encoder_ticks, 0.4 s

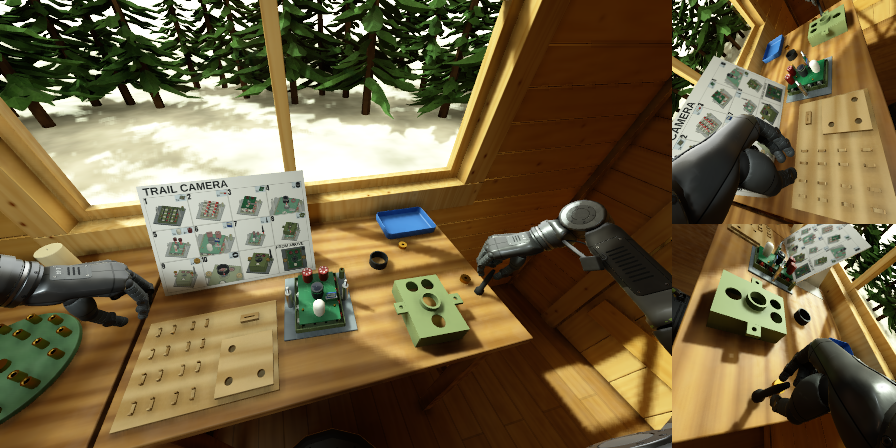R joints 5 68 10 83 102 -87 -70, 375 -503 74, 0 0 -100, 48 88 0, 11, tips 15 28 124, 15 64 125, 6 43 74, -10 40 66, -22 39 60. L joints 93 83 -86 119 108 -61 -28, 377 289 173, 0 1 -100, -51 86 1, 13, tips 15 -33 125, 24 -61 126, 7 -61 126, -10 -41 66, -22 -39 59. Torso joints 294. Base. Camera 94 -20 566, 74 -17 -65, -22 -98 1
2108,2824,2159,2988,3204,1061,1250,11,15,28,124,15,64,125,6,43,74,-10,40,66,-22,39,60,3102,2993,1071,3399,3277,1359,1734,13,15,-33,125,24,-61,126,7,-61,126,-10,-41,66,-22,-39,59,294,0,0,2048

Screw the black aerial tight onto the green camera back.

2113,2824,2155,2984,3206,1057,1243,3,15,34,124,15,60,125,6,43,74,-10,41,66,-21,39,60,3102,2993,1071,3399,3277,1359,1734,12,15,-33,125,24,-61,126,7,-61,126,-10,-41,66,-21,-39,59,294,0,0,2048
